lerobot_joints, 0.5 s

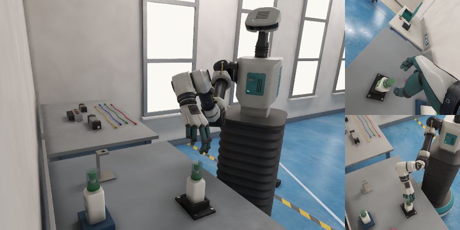R joints 54 -9 84 21 -106 -32, 611 -83 1056, 2 3 -100, 65 76 3, 62, tips 15 8 124, 24 85 125, 6 85 126, -10 41 66, -21 39 59. Torso joints 360. Base. Camera 1320 180 1375, -86 -44 -28, -46 89 2
{"j1.pos": 53.6, "j2.pos": -8.7, "j3.pos": 84.0, "j4.pos": 21.1, "j5.pos": -105.6, "j6.pos": -32.2, "grip.pos": 64, "thumb_x.pos": 15.1, "thumb_y.pos": 8.4, "thumb_z.pos": 124.3, "index_x.pos": 24.1, "index_y.pos": 84.8, "index_z.pos": 125.3, "middle_x.pos": 6.5, "middle_y.pos": 85.3, "middle_z.pos": 125.5, "ring_x.pos": -10.0, "ring_y.pos": 40.5, "ring_z.pos": 65.7, "little_x.pos": -21.2, "little_y.pos": 38.9, "little_z.pos": 59.3, "t1.pos": 360.2, "forward.pos": 0.0, "left.pos": 0.0, "turn_left.pos": 0.0}

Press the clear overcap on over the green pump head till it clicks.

{"j1.pos": 56.1, "j2.pos": -8.8, "j3.pos": 83.7, "j4.pos": 21.5, "j5.pos": -107.7, "j6.pos": -30.9, "grip.pos": 64, "thumb_x.pos": 15.2, "thumb_y.pos": 8.3, "thumb_z.pos": 124.3, "index_x.pos": 24.1, "index_y.pos": 85.0, "index_z.pos": 125.3, "middle_x.pos": 6.5, "middle_y.pos": 85.5, "middle_z.pos": 125.5, "ring_x.pos": -10.1, "ring_y.pos": 40.7, "ring_z.pos": 65.1, "little_x.pos": -20.9, "little_y.pos": 39.0, "little_z.pos": 59.1, "t1.pos": 360.2, "forward.pos": 0.0, "left.pos": 0.1, "turn_left.pos": 0.0}
